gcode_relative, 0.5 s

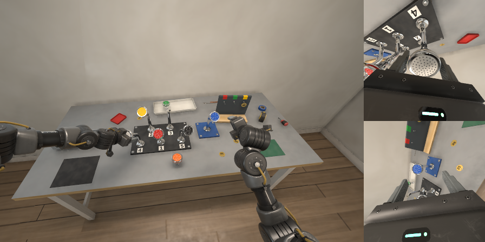R 622 -222 325, 80 0 -60, -52 -49 -70, 87. L 663 331 184, 69 -15 -71, 44 86 25, 74. Base. Head 3 45. Camera 132 4 838, 71 3 -70, 5 -100 0

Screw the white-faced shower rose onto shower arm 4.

T2 G91 G1 X-14.6 Y2.9 Z14.9 A0.0 B0.0 C0.0 S87.1
